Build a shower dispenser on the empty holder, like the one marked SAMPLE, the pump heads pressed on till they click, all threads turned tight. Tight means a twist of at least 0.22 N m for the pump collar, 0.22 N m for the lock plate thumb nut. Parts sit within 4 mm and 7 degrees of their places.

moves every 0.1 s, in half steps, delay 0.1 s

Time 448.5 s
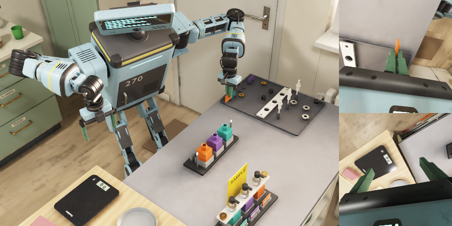C539 R417763545500600500583500555110e348699578 L555816660500600500424500565004e575750730

L447502403e532528380
L447502403e523522376
L447500403
L447500405
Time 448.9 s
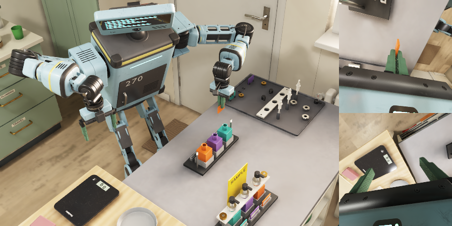C539 R417763545500600500583500555110e348699578 L543816639500600500423500564004e580756703

L447502405
L447502403
L447500403e474510388
L447500405e467504392
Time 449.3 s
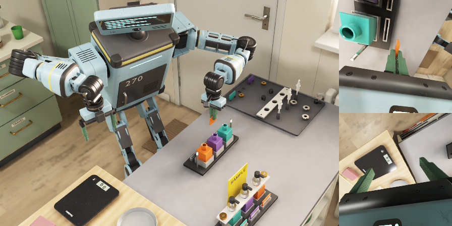C539 R417763545499600500583500555110e348699578 L532817618500600500423500564004e576760677

L449502406
L449504406
L449504406498498499500
L451508410
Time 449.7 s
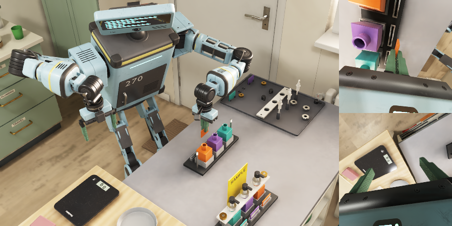C539 R417763545499600500583500555110e348699578 L520817597500600500423500564004e566762655

L457512420
L468516440
L479520461
L489520478
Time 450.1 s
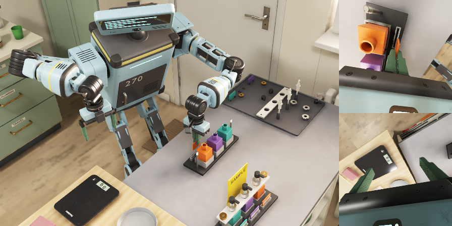C539 R417763545500600500583500555110e348699578 L512820582501600499423501563004e556764644

L494516490
L499512498
L500508500
hold
